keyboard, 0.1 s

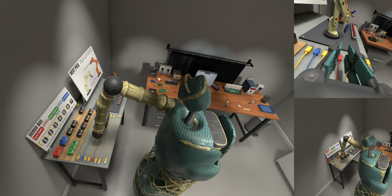R -215 1083 807, 9 26 96, 100 0 -9, 18. Base. Camera 1140, 10 70 71, 99 -15 0

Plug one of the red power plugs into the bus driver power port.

> d1 f5 w1
